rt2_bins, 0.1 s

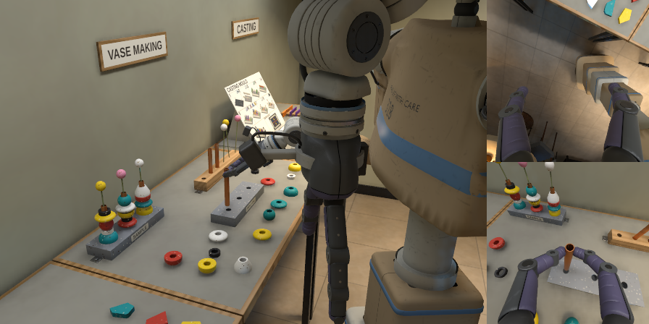R 430 -375 153, 79 -19 -58, -22 -97 1, 8, tips 0 -10 145, 0 14 146. L 323 368 371, 0 0 -100, 0 -100 0, 126, tips 0 75 146, 0 -74 147. Base. Camera 418 744 640, -3 -93 -38, -100 3 -1

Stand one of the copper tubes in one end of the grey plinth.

0 128 128 125 128 128 128 255 128 128 128 128 128 128 128 128 128 128 128 128 0 128 128 128 128 128 128 128 128 128
